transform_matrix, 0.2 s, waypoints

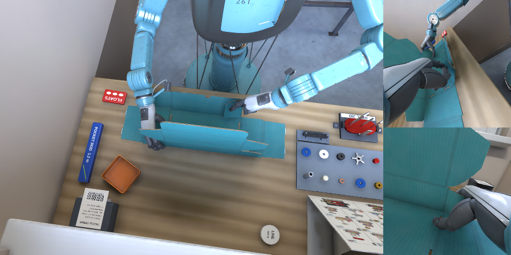R 481 -340 17, 41 42 -81, 89 -38 26, 43, tips 26 21 123, 21 79 125, 4 79 125. L 425 -28 47, 0 -5 -100, 2 100 -5, 0, tips 33 -78 95, 28 -111 121, 5 -40 64. Base. Camera 785 -275 969, -33 4 -94, 11 99 0
right matrix: 0.199 0.888 0.414 0.481 0.824 -0.380 0.421 -0.340 0.531 0.257 -0.807 0.017; gripper: 0.043; thumb: 0.026 0.021 0.123; index: 0.021 0.079 0.125; middle: 0.004 0.079 0.125
left matrix: -1.000 0.019 -0.002 0.425 0.019 0.999 -0.050 -0.028 0.001 -0.050 -0.999 0.047; gripper: 0.000; thumb: 0.033 -0.078 0.095; index: 0.028 -0.111 0.121; middle: 0.005 -0.040 0.064
base: 0.000 0.000 0.000

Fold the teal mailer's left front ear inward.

right matrix: 0.201 0.889 0.412 0.481 0.833 -0.376 0.405 -0.339 0.515 0.262 -0.816 0.006; gripper: 0.051; thumb: 0.016 0.013 0.124; index: 0.020 0.078 0.125
left matrix: -1.000 0.024 -0.003 0.435 0.024 0.998 -0.049 -0.023 0.002 -0.050 -0.999 0.046; thumb: 0.033 -0.078 0.094; index: 0.029 -0.112 0.121
